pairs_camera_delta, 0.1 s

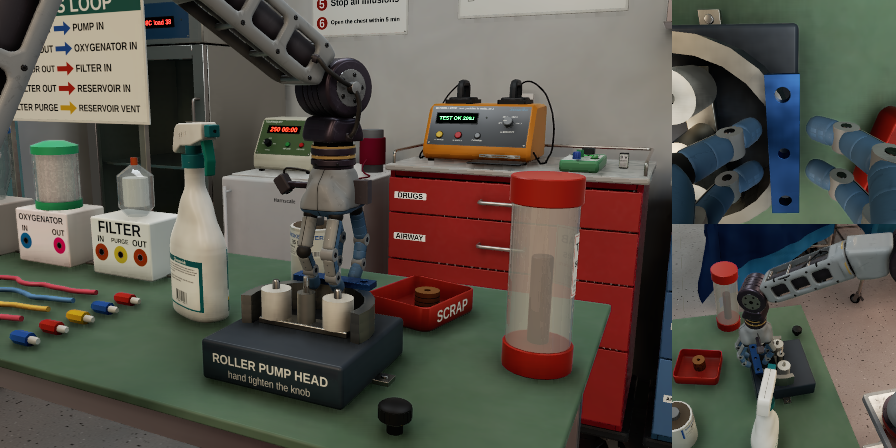R -3 71 907, 0 98 20, 45 -18 88, 32, tips 18 -23 147, 18 24 147, -18 24 147, -18 -25 146. Base. Camera 352, 0 -98 -20

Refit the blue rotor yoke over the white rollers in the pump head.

position x=+0 y=+0 z=+0 grip=-8 thumb thumb_x=+0 thumb_y=+2 thumb_z=-1 index index_x=+0 index_y=-3 index_z=-1 middle middle_x=+0 middle_y=-3 middle_z=-1 ring ring_x=+0 ring_y=+3 ring_z=-1 | base forward=+0 left=+0 turn_left=+0.0
